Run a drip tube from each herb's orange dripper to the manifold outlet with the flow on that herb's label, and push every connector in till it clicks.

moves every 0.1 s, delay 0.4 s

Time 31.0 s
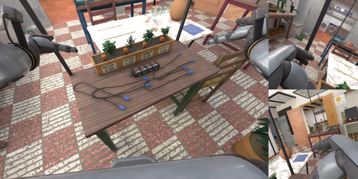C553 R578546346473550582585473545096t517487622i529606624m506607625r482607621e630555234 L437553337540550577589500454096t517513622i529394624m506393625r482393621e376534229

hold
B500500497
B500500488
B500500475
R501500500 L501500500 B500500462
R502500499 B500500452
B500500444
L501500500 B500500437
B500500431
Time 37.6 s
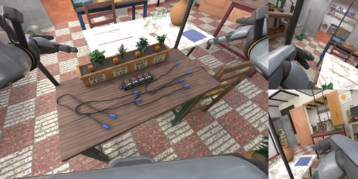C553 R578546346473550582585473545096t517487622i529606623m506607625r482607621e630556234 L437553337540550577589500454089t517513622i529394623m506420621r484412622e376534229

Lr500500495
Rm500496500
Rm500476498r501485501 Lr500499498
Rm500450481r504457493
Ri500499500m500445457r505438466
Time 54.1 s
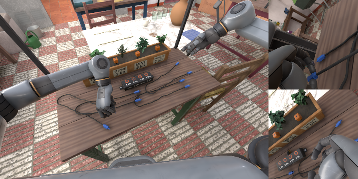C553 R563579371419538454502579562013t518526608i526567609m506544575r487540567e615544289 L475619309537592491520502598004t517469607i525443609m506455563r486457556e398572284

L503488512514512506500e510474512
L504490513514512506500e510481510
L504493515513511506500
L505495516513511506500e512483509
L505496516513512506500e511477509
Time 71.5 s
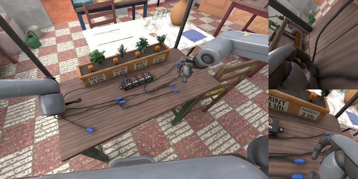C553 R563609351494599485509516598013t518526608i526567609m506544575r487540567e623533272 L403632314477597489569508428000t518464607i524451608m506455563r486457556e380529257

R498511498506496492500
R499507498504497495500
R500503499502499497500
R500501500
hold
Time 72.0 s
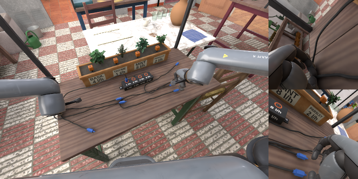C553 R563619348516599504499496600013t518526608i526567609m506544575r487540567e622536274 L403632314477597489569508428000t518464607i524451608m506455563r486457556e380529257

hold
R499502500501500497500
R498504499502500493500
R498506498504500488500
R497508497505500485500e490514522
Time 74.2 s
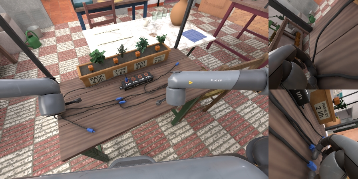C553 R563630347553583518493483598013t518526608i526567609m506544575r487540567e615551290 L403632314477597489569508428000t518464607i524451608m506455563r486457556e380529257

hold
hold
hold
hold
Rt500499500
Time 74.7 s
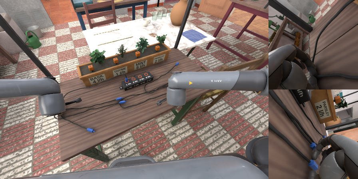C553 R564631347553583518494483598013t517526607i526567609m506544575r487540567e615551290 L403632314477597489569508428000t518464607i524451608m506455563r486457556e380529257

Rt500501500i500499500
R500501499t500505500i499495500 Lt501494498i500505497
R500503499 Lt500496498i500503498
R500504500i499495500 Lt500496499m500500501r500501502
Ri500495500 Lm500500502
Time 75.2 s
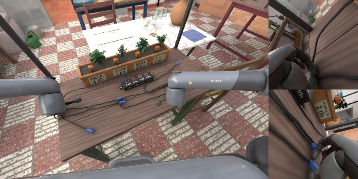C553 R564631347553583518493483598013t517526607i526567609m506544575r487540567e615551290 L403632314477597489569508428000t518464607i524451608m506455563r486457556e380529257

Lr500501502
Rt501502500i500495500 Lm500501502
Ri500495500 Lt501495498i500504498
Rt501498500i500499500 Lt501494498i500505497m500500499
R501503499t501502499i500497499m500500498r500500499 Lt501494497r500500499
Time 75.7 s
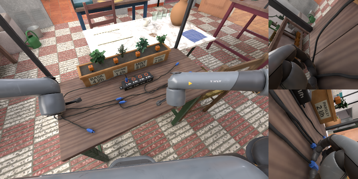C553 R564631347553583518493483598005t516531607i525561609m506544575r487540567e615551290 L403632314477597489569508428000t517464608i524450609m506455565r487458558e380529257

Rt502506498i500495497m500500497r500500497 Lt501493497i500506496m500499498
Rt502508497i500493496 Li500507496r500499498
Rm500500497r500500497
Rt501508497i499492496m500500497r500500497 Lm500500499
Ri499492497m500500497r500500497 Lt501492497
R501501499m500500497r500500497
R502499499m500500497r500500497
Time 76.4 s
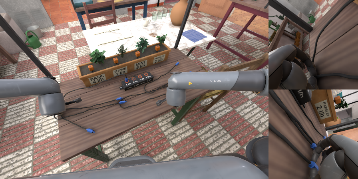C553 R564631347553583518493483598002t517532607i525558608m506544573r487540564e615551290 L403632314477597489569508428000t517464608i524450609m506455564r487458557e380529257

R507496500
R513494501500501500500t502507498m500500497r500501498
R520495501500502500500t502504499i500495497m500500497r500501498
R527497502500503499500t502502500i500497498m500500497
R531499502500503499500m500501498r500501499
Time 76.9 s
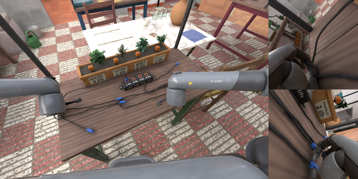C553 R564631347553583518493483598002t516533606i525558609m506544568r487540560e615551290 L403632314477597489569508428000t517464608i524450609m506455563r486457556e380528257

R532500502500503500500r500502500
R531499502500503500500
R530499503500502500500 L499501500
R530499503500502500500
R530499502500503500500
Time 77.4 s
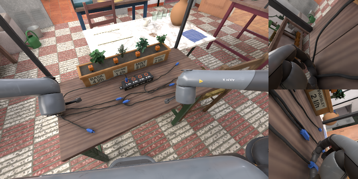C553 R576629348554583516497483599003t517532607i525558609m506545564r487541557e619545283 L403632314477597489569508428000t517464608i524450609m506455563r486457556e380528257

R524499501
R516500501500502500500
R509500501
hold
hold
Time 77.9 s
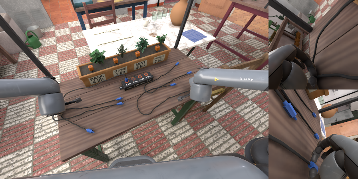C553 R593629349555583513502483599003t517532608i525558609m506545563r486543557e623539273 L403632314477597489569508428000t517464608i524450609m506455563r486457556e380529257

hold
Rt500503498m500500501
hold
Rt500504498i500496498
R499499501
hold
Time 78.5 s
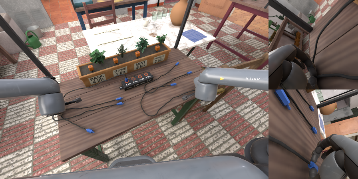C553 R598629350555583512504483598003t517532608i525558609m506545563r486543557e624538271 L403632314477597489569508428000t518464608i524450609m506455563r486457556e380529257

R499500500
hold
Lt501493497i500506496
R500498500 Lt500498498i500499498m500501504r500501503
R500494500 Lt500506500i501489500m500502507r500503506
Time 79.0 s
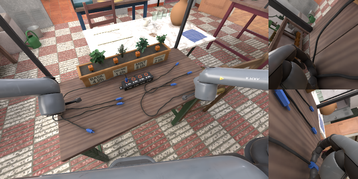C553 R598628350555583512504483598003t516532607i525558608m506545564r486543557e624538272 L403632314477597489569508428000t518464608i524450609m506455563r486457556e380529257

R499487500500500501500 L500500500t500511500i502483500m500500507r500501506
R496481501500501502500 L500497500t500512501i501484501m500500506r500502507
R490477501501502505500 L500491500t500510501i501487501m500500506r500501505
R483476502501503509500 L500486500t500503500i501492500m500500504
R477478502501504513500 L500480500501500499500
R472480503501505516500 L500476500501500497500t500498500i500499500
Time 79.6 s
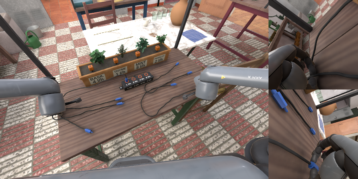C553 R598626350554583512504483598003t516532607i525558608m506545564r486543557e624537270 L403632314477597489569508428002t517468607i525442608m506457569r487459561e380528257

R469481503502505517500 L502475500502499493500i500503500
R468483503502506517500 L502476500503498488500i500505500
R468485503502506517500 L502478500503497485500
R467488503501505517500 L503479500504497483500
R466493504501505517500 L503479499504497482500
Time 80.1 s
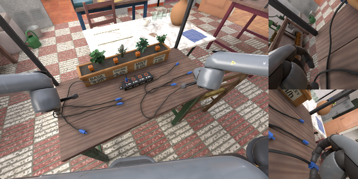C553 R587614351538592511514483598003t516532607i525557608m506545564r486543557e624532267 L403623314479597490569507428017t517475608i526428609m506456575r487460566e379526249

R465496504502506518500 L503479499504497481500
R464498503502506518500t501505499i500495498 L503480500504497481500
R463499503502505517500m500500499r500500499e496505515 L503480500504497481500
R464500504502505517500t501504499e494505516 L504480499505497482500e506512471
R464499504502506518500 L504480499505496482500e506514472
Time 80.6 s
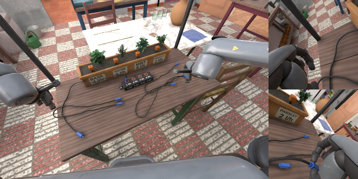C553 R567607352508599511529487595003t516532607i525557608m506545564r486543557e623533271 L406610313507600496572492432014t517474608i526433608m506456575r487460566e378527226

R463499503501506518500 L504480499504496481500
R463499503502505517500t501505498 L504480499504497481500
R464500503502505517500 L503480500504497481500
R463499503502505517500 L504481501504497482500
R464500504502505517500t502504499 L505483503504497482500
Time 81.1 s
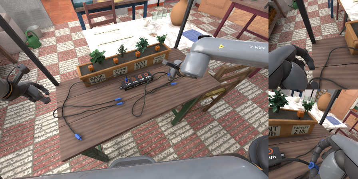C553 R546606354476596515542496591003t516532607i525557609m506545564r486543556e620536280 L409599313541591507570473434014t517474608i526433608m506456575r487460566e381533209

R465502504502506518500 L506485507504497481500e502501497
R466506505502506518500 L507488512505497481500e499498502
R469511507502505517500 L508491515505497482500e497497505
R474515508502505515500m500500501r500500501 L508492515504497483500e496497508
R480516507501504513500t501505498i500495497 L506494513503497486500e497498510
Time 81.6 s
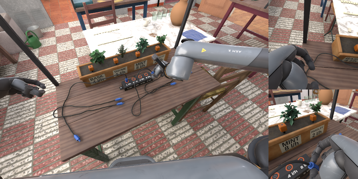C553 R524606356448583522550509586003t516532607i525557609m506545563r486543556e615544289 L413588314569570517561455435014t517474608i526433608m506456575r487460566e384537201

R486512505501503510500t501506498i499494497 L505495510503498490500e498496508
R492508503501502506500m500500499r500500499 L503498505501499494500
R497503501t502504499i500496498 L501498502501499497500
R499500500
L500500499500500500500
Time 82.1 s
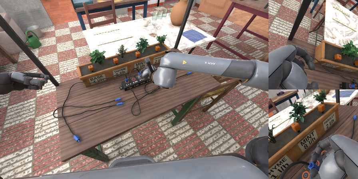C553 R508611360428563530554523581003t516532608i525557609m506545564r486543557e609557296 L417581322587543525548443433014t517474608i526433608m506456575r487460566e383536204

Rm500500501r500500501
hold
hold
R501500500
hold
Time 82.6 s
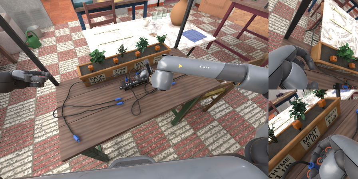C553 R505613361426559531554525580003t516532608i525557609m506545563r486543556e608560297 L418580323589537527545441433014t517474608i526433608m506456575r487460566e383535205

hold
R497502501499500499500
R493504503498500497500
R488506507497500495500
R484508509496501494500 L500500501
R486508507496501495500
R491507504497500496500e488500510 L500500500
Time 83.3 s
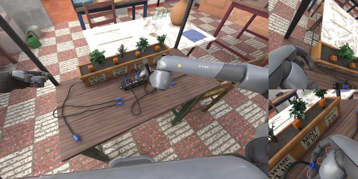C553 R504614361426560531554525580003t516532608i525557609m506545564r486543557e607560298 L418580323589537527545441433014t517474608i526433608m506456575r487460566e382535205

R497506502
R500505501
R501505500
R501505500
R500504499
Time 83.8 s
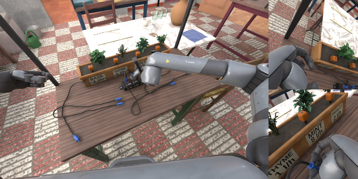C553 R498618364432568527557525578003t516532608i525557609m506545564r486543557e599562304 L418580323589537527545441433014t517474608i526433608m506456575r487460566e383535205

R500503499i500495497
Rt501506498
Rt501507497i500494496m500500499
Ri500493496r500500499
Rt501508497i500492496
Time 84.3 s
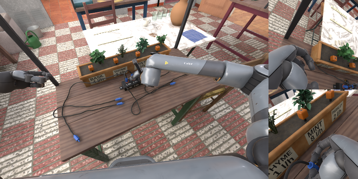C553 R498620365432568527557525578003t517532608i525557609m506545564r486543557e598563305 L418580324589537527545441433014t517474608i526433608m506456575r487460566e383535206

Rt501511495i499490494
R502503499499500497500t503517492i499485490m500500501
R503503499498500495500i499484489
R504504499496501493500t503518492
R505506498496501492500i499483489m500500499
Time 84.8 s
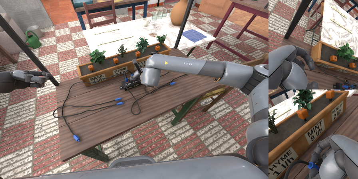C553 R498620365432568527557525578002t516532607i525557609m506545563r486543556e598563305 L418580324589537527545441433014t517474608i526433608m506456575r487460566e383535206

R506507498496500492500
R507508498496500492500
R508510498496501492500 L502500501
R509512498496501493500
R507513499
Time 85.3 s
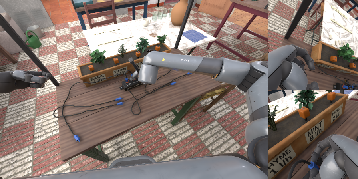C553 R499620364440576525559522578002t516533607i525557609m506545564r486543556e596562307 L418580324589537527545441433014t517474608i526433608m506456575r487460566e383535206

R506516499
R504517500
R502515500
L500500502
R503514500498500498500
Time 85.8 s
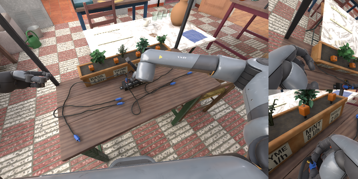C553 R501622364447582522561519577002t516532608i525557609m506545563r486543556e593561309 L418580324589537527545441433014t517474608i526433608m506456575r487460566e383535206

hold
hold
R503509500
R502505500
R502501500
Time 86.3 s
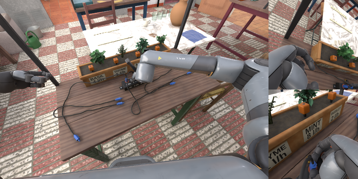C553 R500623365448582522561519577003t516531607i525556608m506545563r486543556e592561310 L418580324589537527545441433014t517474608i526433608m506456575r487460566e383535206

R501498500
R501498500t504519490
hold
hold
Rt502510496i499491495
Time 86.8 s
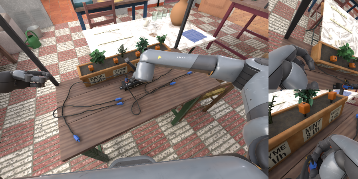C553 R500623364448583521561519577002t516532608i525556609m506545563r486543556e592561309 L418580324589537527545441433014t517474608i526433608m506456575r487460566e383535206

Rt500500501i500499500
R501499500t500499500i500501500
Rt500498500i500502500
Rt500498499i500503499
Rt500498499
Rt501492500i501509500m500499504r500499504
Rt502488500i502514501m500498507r500499505
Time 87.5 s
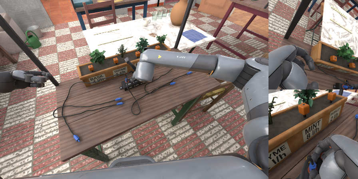C553 R500622364449583521562519576004t515530608i525557609m506545563r486543556e592561309 L418580324589537527545441433014t517474608i526433608m506456575r487460566e382535206

Rt502485503i502518501m500499508r500499505
Rt501484510i501518508m500500506r500499505
Rt500486514i501516514m500500505r500499505
Rm500500503r500499504
Rm500500502
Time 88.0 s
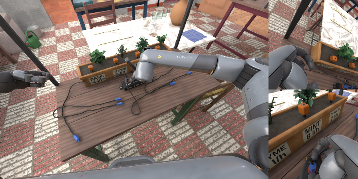C553 R500622364449583521562519576020t516520608i526569609m506543568r487542560e592560309 L418580324589537527545441433014t517474608i526433608m506456575r487460566e382535206

Ri500501501
Rr500500501
hold
R503498499
R506495497
R510492495
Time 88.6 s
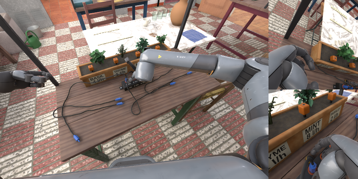C553 R500622364449583521562519576046t516504622i527589624m506544575r487540566e592560309 L418580324589537527545441433014t517474608i526433608m506456575r487460566e382535206

R514489493500499499500
R513485490500497497500
R508479488500494495500
R501474487500491492500
R495470486500489490500
